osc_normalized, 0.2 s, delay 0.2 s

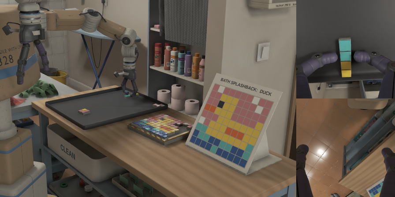R 336 -268 357, 0 0 -100, 0 100 0, 126, tips 0 -74 146, 0 74 147. L 341 617 13, 0 0 -100, -78 62 0, 25, tips 0 21 130, 0 -21 130. Base. Camera 987 -1349 688, -25 91 -32, 96 27 1

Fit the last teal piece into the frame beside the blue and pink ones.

[0.000, 0.000, 0.000, 0.000, 0.000, 0.000, -1.00, 0.000, 0.000, 0.000, 0.000, 0.000, 0.000, 0.003, 0.001, 0.000, 0.000, 0.000, 0.000, 0.75, 0.000, -0.011, 0.000, 0.000, 0.007, 0.006, 0.000, 0.000, 0.000]
